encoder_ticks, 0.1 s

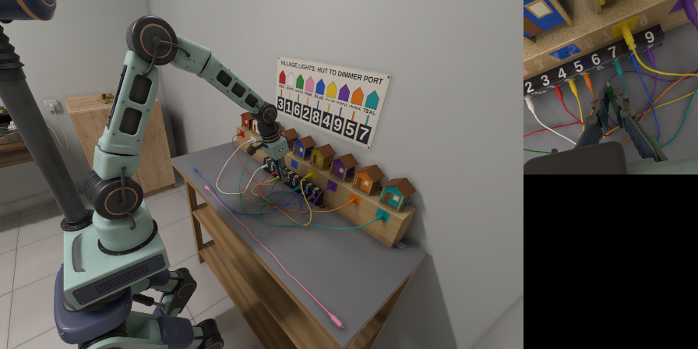R joints -13 22 -14 108 5 31 0, 578 -2 96, 33 -4 -94, -7 -100 2, 11. Torso joints 281. Base. Camera 51 -600 598, 49 69 -53, 82 -57 2
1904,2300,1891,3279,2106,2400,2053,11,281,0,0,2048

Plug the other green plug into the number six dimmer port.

1970,2348,1950,3266,2145,2358,1940,0,281,0,0,2048
